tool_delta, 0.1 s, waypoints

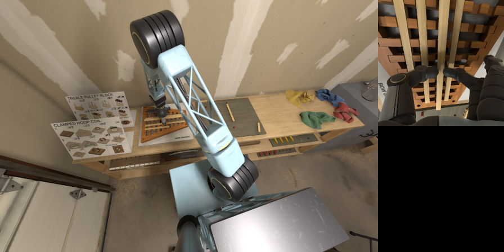R -204 850 625, -2 99 16, -14 -16 98, 9, tips 0 -18 158, 30 105 171, 0 14 160, -30 111 168. Base. Head -16 57. Camera 930, 0 84 54, 100 0 0

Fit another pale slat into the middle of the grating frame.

R500499504499500500491t500502499i500501499m500497499r500503498 B500500499 E502500
